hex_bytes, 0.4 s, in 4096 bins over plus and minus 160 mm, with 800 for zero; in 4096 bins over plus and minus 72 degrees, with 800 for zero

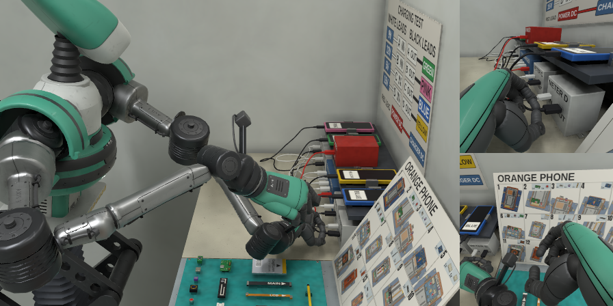R 110 496 979, 16 76 63, 97 0 -25, 7, tips 17 31 106, 18 63 107, 6 43 74, -10 40 66, -21 39 60. L 212 677 1193, 73 62 28, -1 42 -91, 0, tips 17 -37 106, 20 -49 107, 7 -45 63, -10 -42 56, -22 -42 51. Base. Camera 714, -1 36 93, 100 2 0

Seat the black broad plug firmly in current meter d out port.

8018037FC800800800EE6800800800800800800800800800800800800800800800830819816800800800FEA800800800800800800800800800800800800800800800800800800
